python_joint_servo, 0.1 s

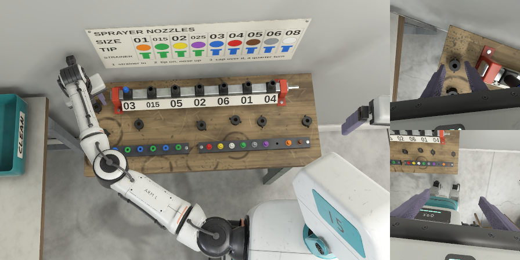R joints 152 22 -96 80 -34 115 -112, 300 -100 494, 0 0 -100, 0 -100 0, 128. L joints 86 64 -98 39 98 -82 7, 461 657 37, 0 0 -100, 55 -84 0, 50. Torso joints 386. Base. Camera 46 279 1399, 25 2 -97, 6 -100 -1
right.servo_j([2.651, 0.390, -1.670, 1.390, -0.589, 2.013, -1.956])
right.gripper.move(0.128)
left.servo_j([1.499, 1.121, -1.704, 0.681, 1.708, -1.425, 0.129])
left.gripper.move(0.050)
torso.move(0.386)
base.move(0.000, 0.000, 0.000)

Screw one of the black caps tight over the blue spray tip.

left.servo_j([1.484, 1.116, -1.700, 0.672, 1.713, -1.415, 0.125])
